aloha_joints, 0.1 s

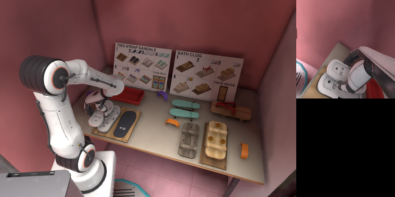R joints 22 0 137 34 63 -140, 421 10 77, 2 3 -100, 41 91 4, 72, tips 22 18 177, 34 110 178, 9 113 178, -14 60 80, -31 59 73. Torso joints 460. Base. Camera -343 -293 902, 73 0 -68, -3 -100 -4
[0.381, -0.006, 2.397, 0.593, 1.104, -2.451, 0.53, 0.022, 0.018, 0.177, 0.034, 0.110, 0.178, 0.009, 0.113, 0.178, -0.014, 0.060, 0.080, -0.031, 0.059, 0.073, 0.460, 0.000, 0.000, 0.000]

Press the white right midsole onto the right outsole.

[0.518, 0.008, 2.376, 0.480, 1.189, -2.527, 0.43, 0.024, 0.061, 0.167, 0.032, 0.090, 0.174, 0.008, 0.088, 0.172, -0.014, 0.060, 0.080, -0.031, 0.059, 0.072, 0.460, 0.000, 0.000, 0.000]
